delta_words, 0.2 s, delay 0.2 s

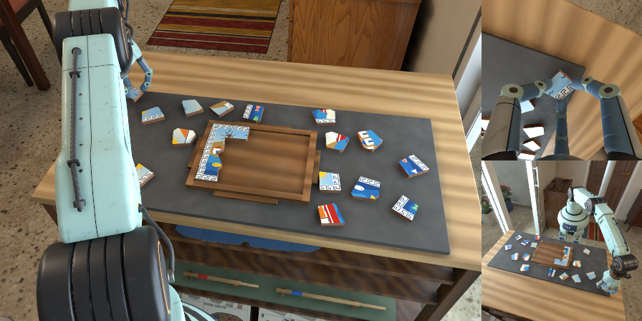R -328 668 873, 0 100 0, 39 0 92, 37, tips 0 -25 146, 23 13 146, -24 14 146. Base. Camera 718, -4 75 66, 100 5 0

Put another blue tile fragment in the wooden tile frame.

R right 71 up 26 near 37 ccw 5 close 15t500506498i492496497m509495497
